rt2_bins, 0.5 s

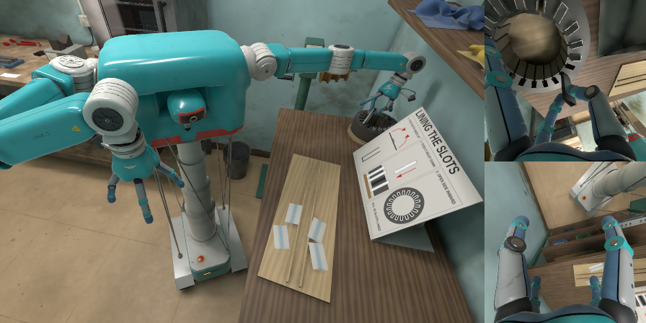R 401 -124 1185, 0 0 -100, 0 100 0, 126, tips 0 -73 123, 72 0 123, 0 72 123, -72 0 123. L 105 803 1051, -1 -33 -94, 100 1 -1, 6, tips 0 12 123, 101 0 103, 0 -7 123, -102 0 103. Base. Camera 767 -35 1605, -66 24 -71, 31 95 3

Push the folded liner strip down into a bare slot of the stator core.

0 128 128 128 128 128 128 0 128 128 128 128 128 128 128 128 128 128 128 128 129 133 125 128 123 109 245 128 128 128 128 128 128 128 128 128 128 128 128 128 128 128
